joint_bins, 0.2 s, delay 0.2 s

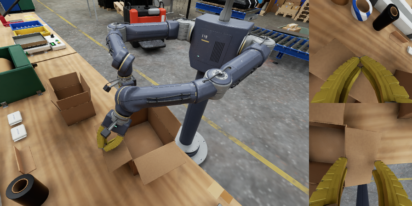R joints 92 35 -91 93 -123 107 -132, 636 -190 147, 2 3 -100, -41 -91 -3, 71. L joints 86 -6 -84 35 -129 71 -131, 876 -84 147, 50 -19 -84, 32 -87 38, 0. Camera 1030 255 696, -60 -42 -68, -60 80 4

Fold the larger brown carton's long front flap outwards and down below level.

128 128 128 128 128 128 128 163 139 131 123 132 137 157 115 1
